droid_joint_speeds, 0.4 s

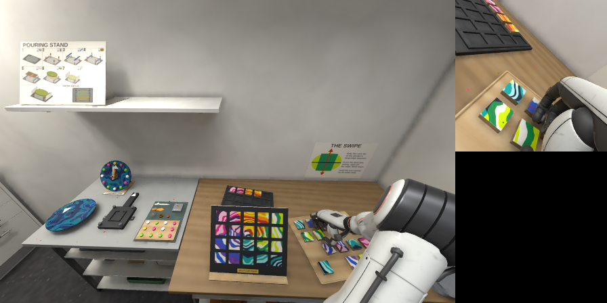R joints 48 28 114 53 42 -125, 514 -312 24, 1 -1 -100, 97 23 1, 27, tips 23 33 155, 24 100 157, 9 62 105, -14 57 94, -30 55 84. Torso joints 500. Base. Camera 31 157 792, 87 2 -50, 3 -100 0

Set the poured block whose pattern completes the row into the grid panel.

[0.00, 0.05, -0.01, 0.06, -0.02, -0.06, 0.81, 0.001, 0.006, 0.000, 0.000, -0.003, 0.000, 0.000, 0.000, 0.000, 0.000, 0.000, 0.000, 0.000, 0.000, 0.000, 0.000, 0.000, 0.000, 0.000]
